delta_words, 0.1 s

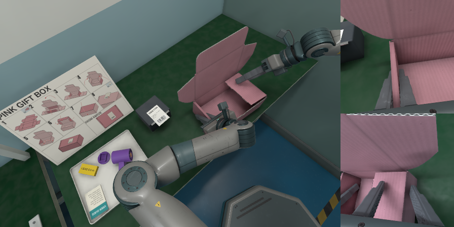R 255 590 474, -62 77 14, 72 50 48, 60. L 58 663 344, -42 67 62, 83 0 56, 9. Base. Camera 1441, -10 87 48, 99 12 0

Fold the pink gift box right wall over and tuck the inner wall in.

R left 7 down 9 near 1 tipaway 11 cw 2 tipright 6 close 1 L left 1 down 3 away 2 tipaway 2 tipleft 1 close 1 B500500500
